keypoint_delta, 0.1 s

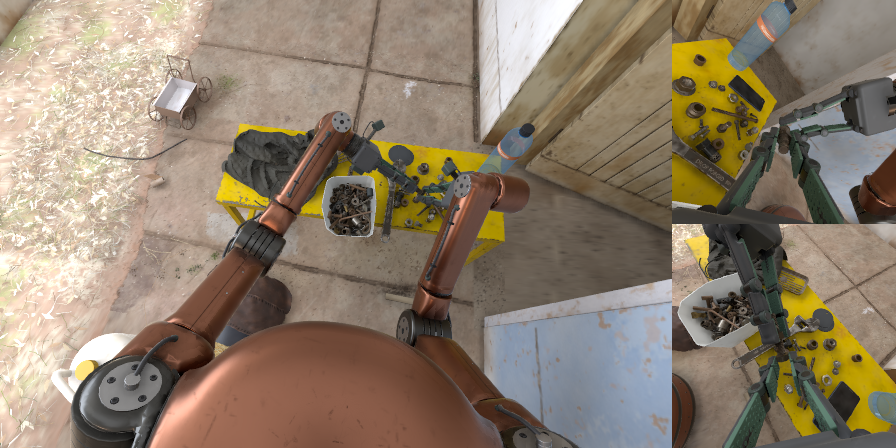R 258 809 404, -31 85 42, 48 -24 84, 20. L 206 798 431, 83 43 -36, -1 -63 -78, 21. Camera 1421, 0 93 36, 100 0 0

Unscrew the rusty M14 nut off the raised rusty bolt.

R500499500509496516491505483 L500499500500495492500507509
